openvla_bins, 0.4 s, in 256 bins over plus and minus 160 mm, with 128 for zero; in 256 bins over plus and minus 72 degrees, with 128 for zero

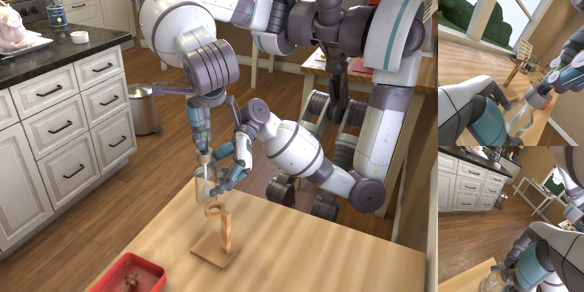R -45 -17 840, 1 84 54, -10 -54 84, 7, tips 21 43 153, 30 66 154, 5 74 154. L -28 93 915, -78 62 -8, -48 -51 71, 40, tips 21 -16 153, 21 -99 154, 9 -55 92. Base. Camera 636, -1 -84 -54

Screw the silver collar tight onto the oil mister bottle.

128 138 134 128 128 128 0 128 128 128 128 128 128 128 128 128 128 128 128 128 128 128 87 128 128 128 128 128 128 128 128 128 128 128 128
